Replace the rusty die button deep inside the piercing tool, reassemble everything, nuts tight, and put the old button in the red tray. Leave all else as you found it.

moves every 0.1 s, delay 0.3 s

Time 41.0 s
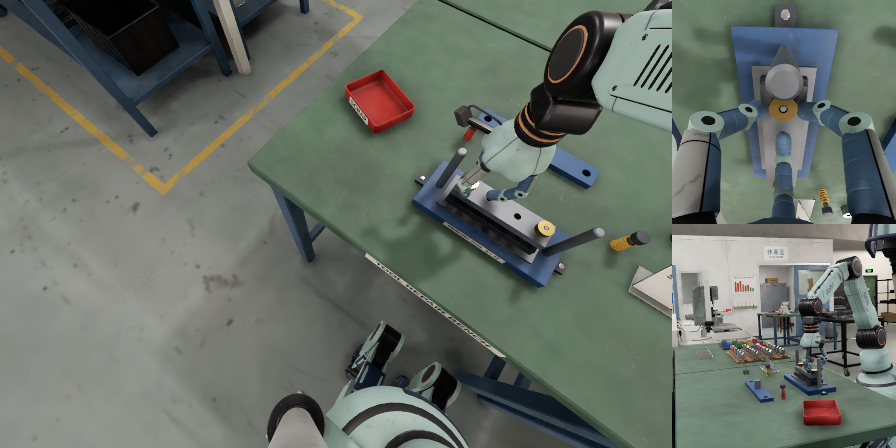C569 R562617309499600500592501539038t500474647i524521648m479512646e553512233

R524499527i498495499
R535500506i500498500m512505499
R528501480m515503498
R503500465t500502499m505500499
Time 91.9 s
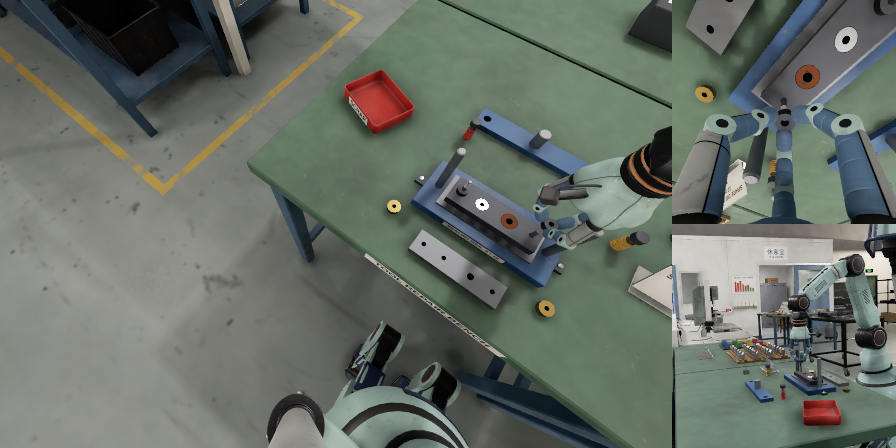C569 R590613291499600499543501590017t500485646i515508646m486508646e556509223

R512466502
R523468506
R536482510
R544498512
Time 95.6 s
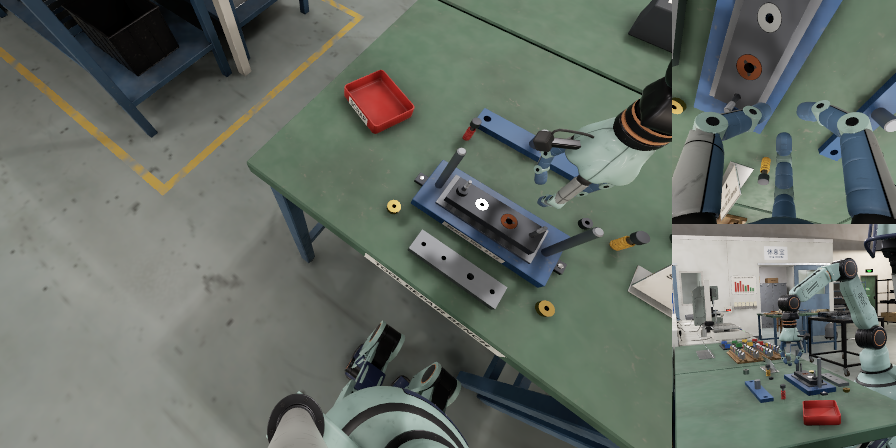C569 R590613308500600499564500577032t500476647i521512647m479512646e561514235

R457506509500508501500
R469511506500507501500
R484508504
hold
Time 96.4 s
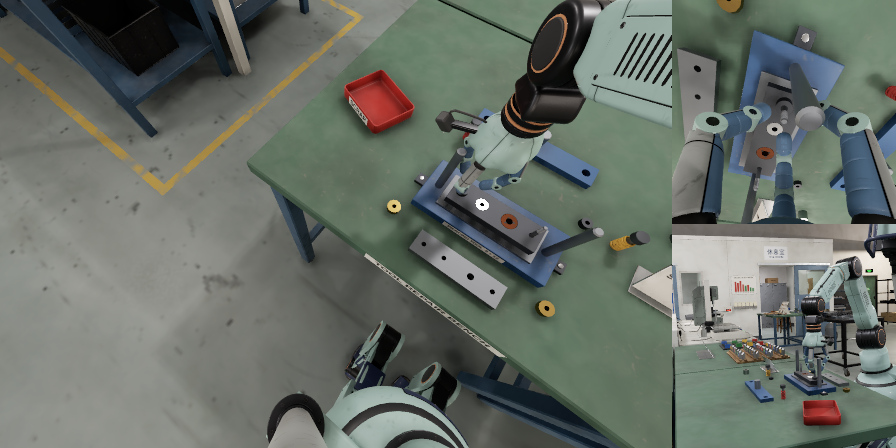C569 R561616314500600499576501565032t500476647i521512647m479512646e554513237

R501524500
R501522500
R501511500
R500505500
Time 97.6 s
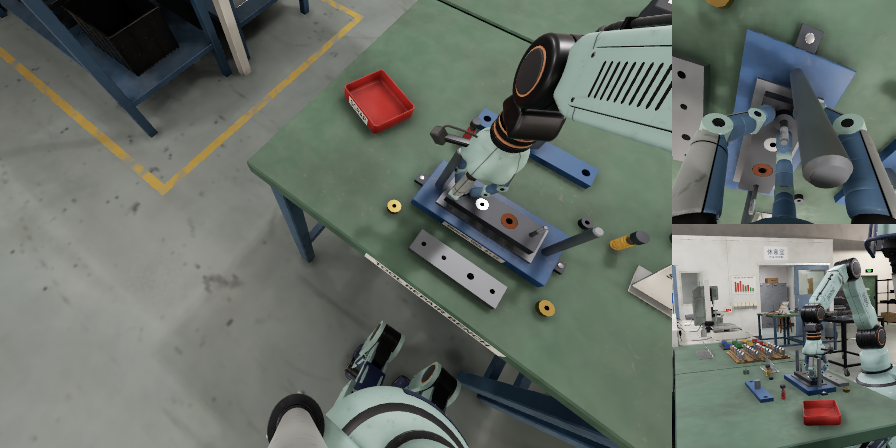C569 R562623314499600499576501565021t500482647i516509646m484510646e555515240

Rt500507496i491495495m509495495
hold
R500501500t500506498i493496497
R500498500
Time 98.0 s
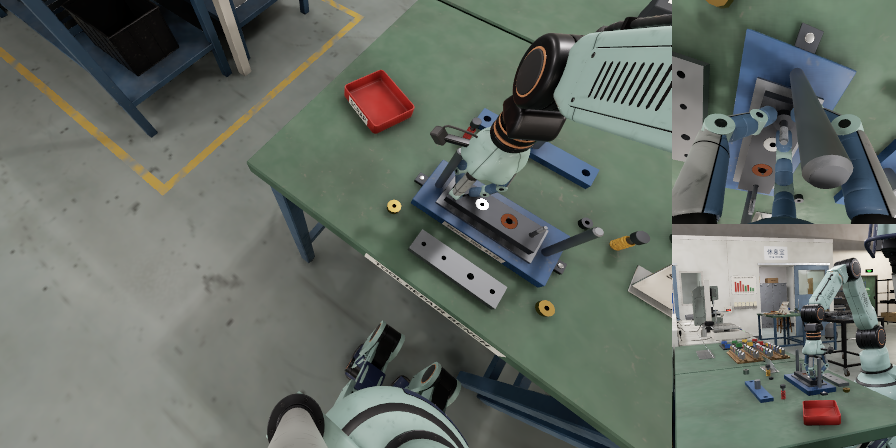C569 R562624314499600499576501565017t500484646i514508646m485508646e555515240

R500492500
R500486500
R500482500
R500477500
R500480499
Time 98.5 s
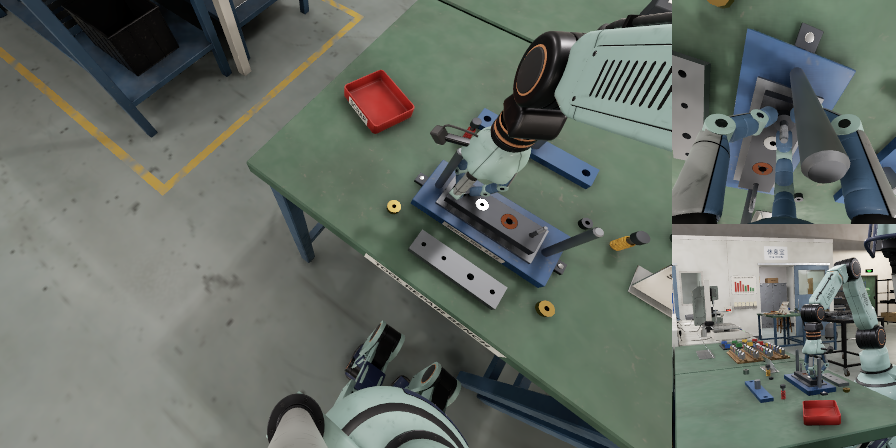C569 R562621314499600499576501565017t500484646i514508646m486509645e554514239

R500490500
hold
hold
hold
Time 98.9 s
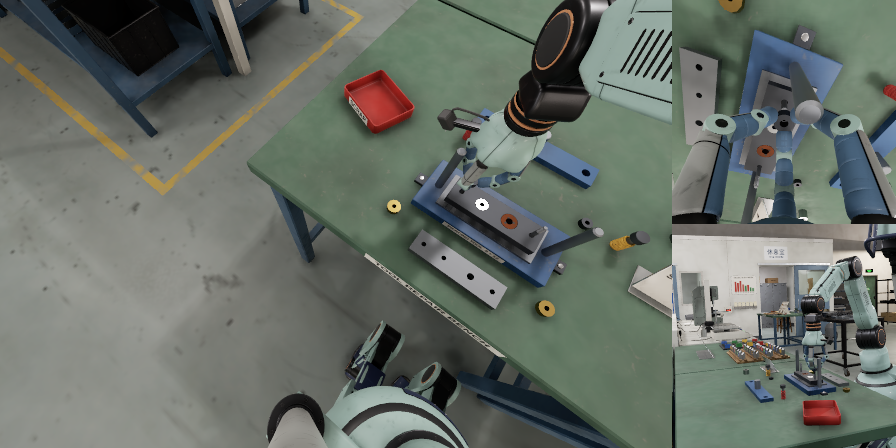C569 R562613313500600499576501565017t500484646i514508646m486509645e554513236

R500485501
R500470503
R499463511
R497463522i492497496m507495497
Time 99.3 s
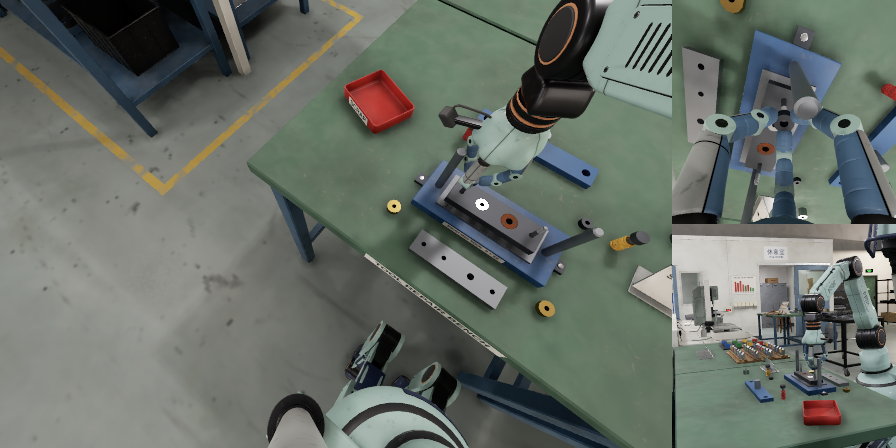C569 R562612314499600499576501565017t500484646i514508646m486509645e554512235

R496476535
R496493543
R496511545
R496524541
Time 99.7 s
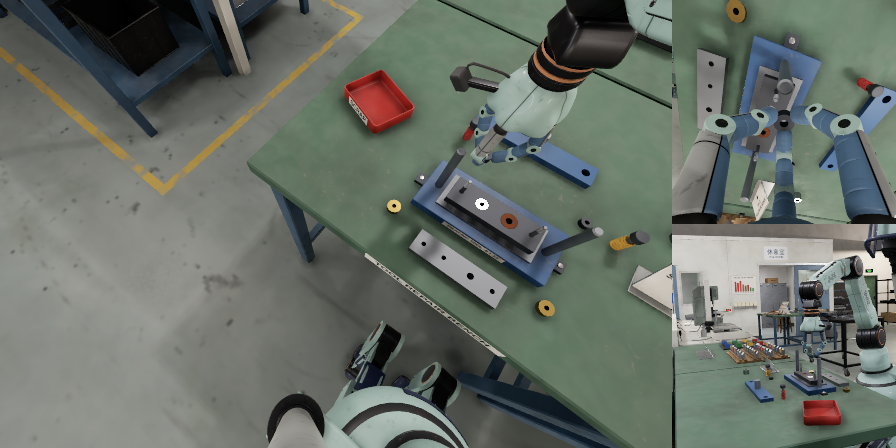C569 R561598319500600499576501565017t500484646i514508646m486509645e553513236

R497534531
R498542523
R498547516m509496496
R499548510
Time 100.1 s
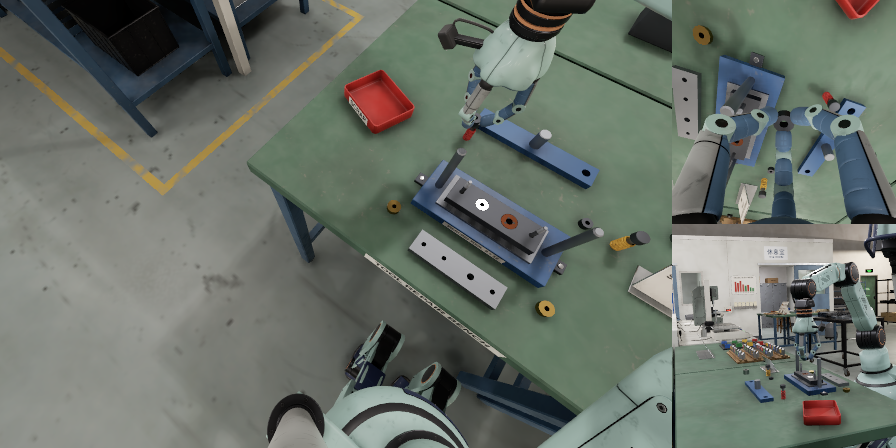C569 R559601337499600498576502565017t500484646i513508645m485508646e553522252

R500542505
R500536502
R500526501
R500516500
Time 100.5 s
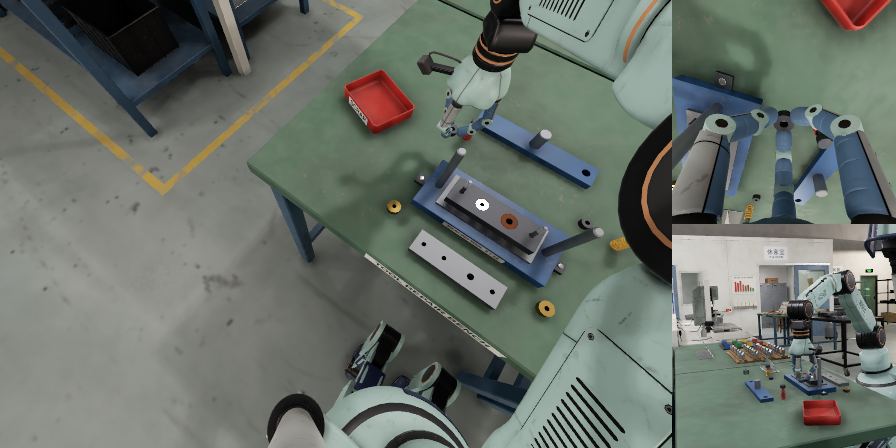C569 R558620345500600498576501565016t500484646i513508645m485508646e554531263

R500509500
R500505500t500504498i495497498m507497497
R500502500t500501499i498499499m502499499
Rt500499500i501501500m499501500
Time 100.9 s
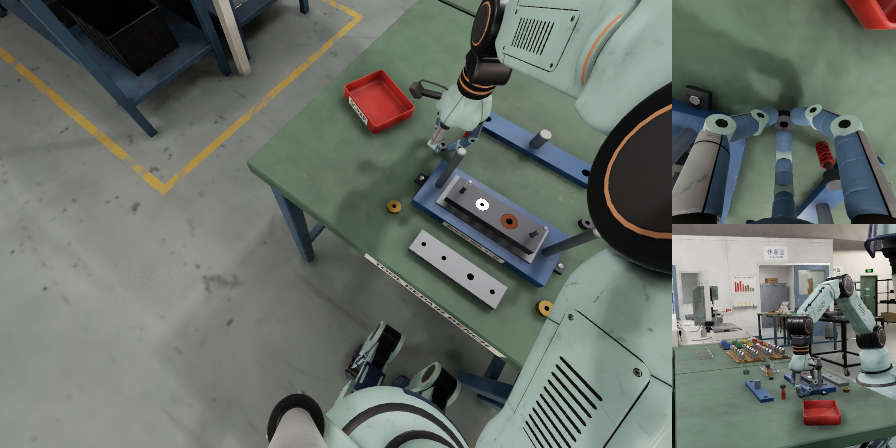C569 R558633345500600499576501565016t500484646i513508645m485509646e554534266

Rt500497500i503502500m497502500
Rt500495500i504503500m496502500
hold
Rt500496500i503501500
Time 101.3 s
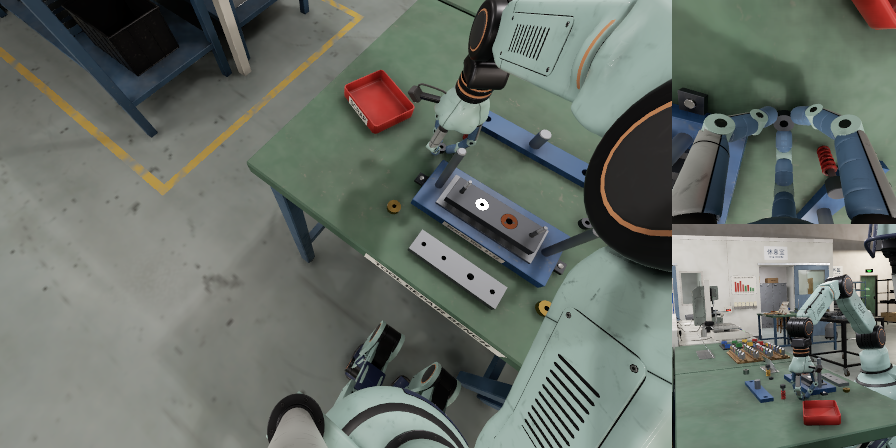C569 R558634345500600499576501565018t500483646i514509646m484509646e554535267

Rt500497500m498501500
Ri502501501
Rt500499501i502501501
Rt500499501
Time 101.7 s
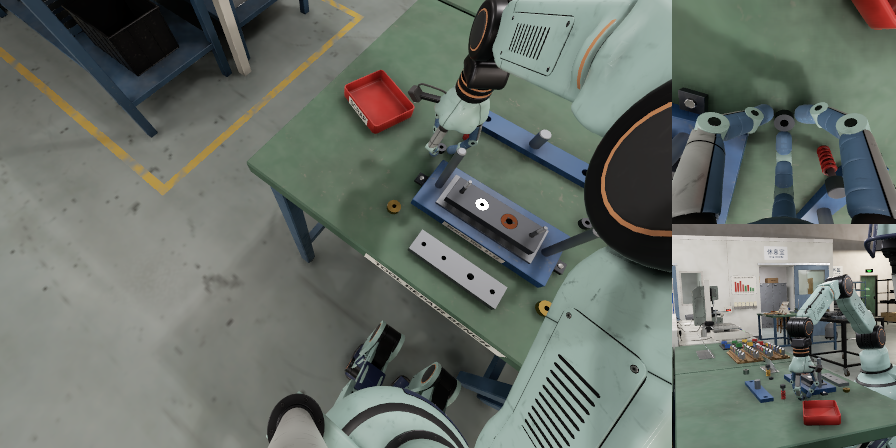C569 R558634345500600499576501565029t500477646i519511646m480511646e554535267

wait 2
R500484498500499500500
R501466496500497500500
R504454491500496500500
R508452486500496500500t500494500i506503500m495503501
R512456477500496500500t500482500i516509500m484509501
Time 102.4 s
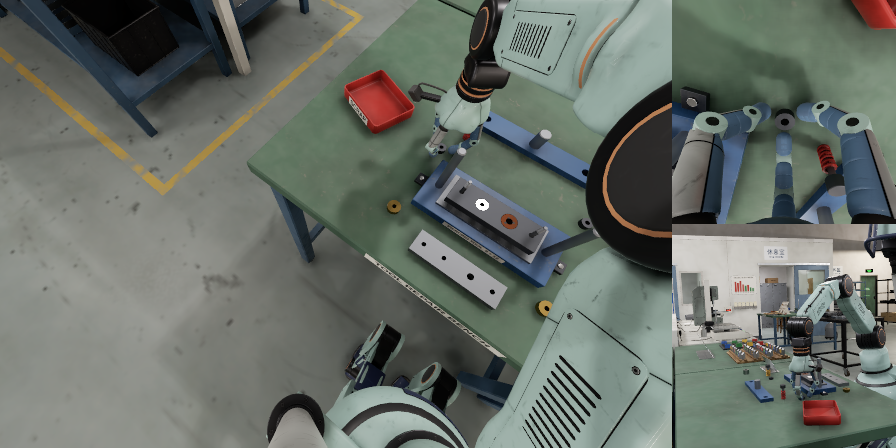C569 R558629345500600499575501566031t500476647i520512646m480512646e554532264

R515462467500496500500t500473500i524514500m476514501
R519473460499496500500m480512500
R522484455499496500500
R523495453499497500500
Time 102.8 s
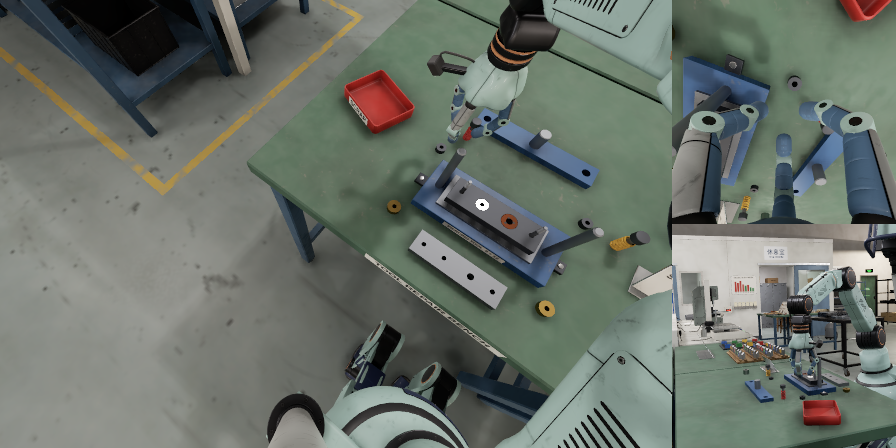C569 R562611339500600500572501570042t500470647i525515647m475514647e554524255

R523505453499497500500i502501500
R519521460499496500500
R515534468499496499500
R510537481499496499500
